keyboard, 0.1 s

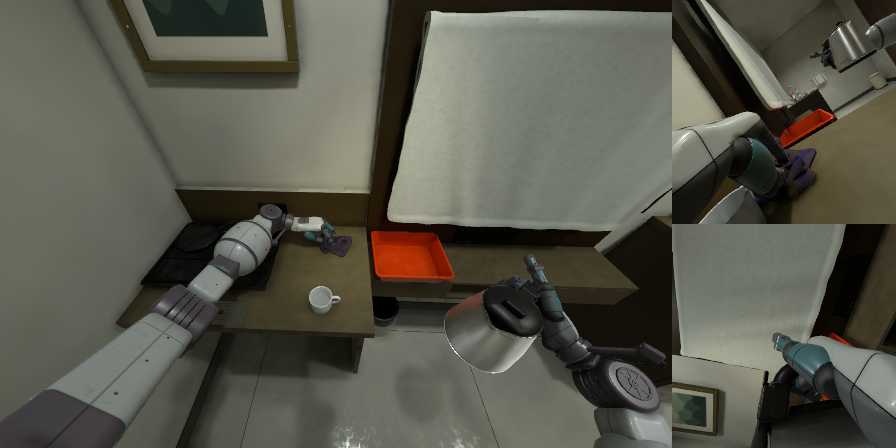R 386 457 305, -87 -32 37, 31 21 93, 0, tips 83 118 99, 31 46 76, 7 56 74. L -32 674 641, 55 83 4, -83 55 -5, 0, tips 20 -55 151, 33 -68 157, 5 -66 157. Base. Head 2 42. Camera 1470, 0 67 74, 100 0 0

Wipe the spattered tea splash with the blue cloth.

L> a11 r1 s1
